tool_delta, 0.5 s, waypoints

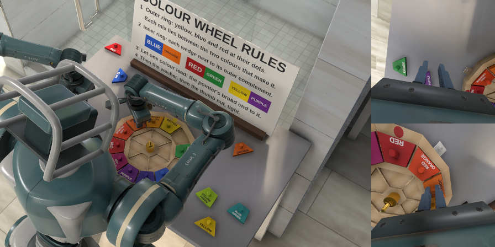R -108 1360 904, -3 100 6, -43 -7 90, 12. L -304 1341 968, 0 100 0, 91 0 -42, 27. Base. Camera 1401, 3 83 55, 100 -4 0

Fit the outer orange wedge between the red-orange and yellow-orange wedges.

R501501504508500500496 L500500500 B500500500
